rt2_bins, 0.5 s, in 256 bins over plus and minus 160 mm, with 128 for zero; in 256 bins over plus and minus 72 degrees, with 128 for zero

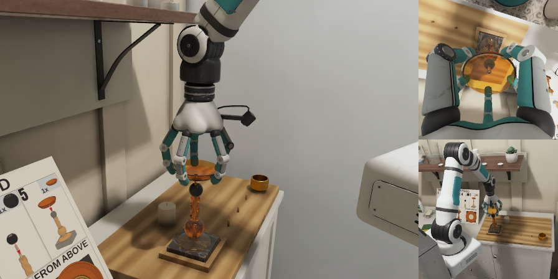R 525 183 218, 0 0 -100, 18 98 0, 86, tips 0 -51 146, 47 -16 147, 30 41 146, -30 41 147, -47 -16 147. Camera -20 587 502, 75 -59 -30, -61 -79 4

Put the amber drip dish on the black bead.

0 128 128 118 128 128 128 141 128 128 128 128 128 128 128 128 128 128 128 128 128 128 128
